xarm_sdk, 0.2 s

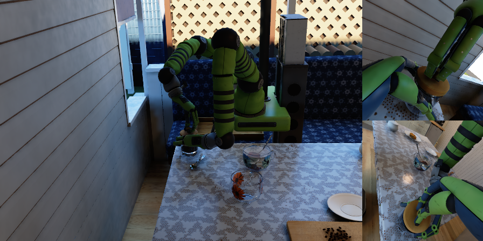R 345 450 107, 0 0 -100, -74 67 0, 15, tips 15 26 147, 23 55 143, 6 58 144. L 336 454 38, 20 -83 -53, -98 -18 -9, 82, tips 14 8 145, 23 -89 144, 5 -89 144. Camera 201 1884 724, 11 -92 -37, -99 -10 -5
right.set_servo_cartesian([344.6, 450.5, 106.8, -179.8, 0.2, -132.1])
right.set_gripper_position(110)
right.move_thumb(14.7, 26.3, 146.6)
right.move_index(23.4, 55.0, 143.2)
right.move_middle(6.3, 58.3, 144.4)
left.set_servo_cartesian([336.1, 453.9, 38.2, -170.4, -57.5, -88.0])
left.set_gripper_position(589)
left.move_thumb(14.3, 7.7, 145.2)
left.move_index(22.9, -88.9, 144.0)
left.move_middle(5.5, -89.5, 144.0)

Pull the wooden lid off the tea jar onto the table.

right.set_servo_cartesian([345.1, 450.3, 120.6, -179.8, 0.1, -132.1])
right.set_gripper_position(2)
right.move_thumb(16.7, 42.4, 146.2)
right.move_index(21.4, 46.0, 139.7)
right.move_middle(6.2, 49.1, 140.4)
left.set_servo_cartesian([336.3, 453.9, 38.3, -170.6, -57.3, -87.8])
left.set_gripper_position(480)
left.move_thumb(16.2, -27.2, 149.2)
left.move_index(21.5, -62.6, 139.2)
left.move_middle(5.3, -71.4, 140.0)
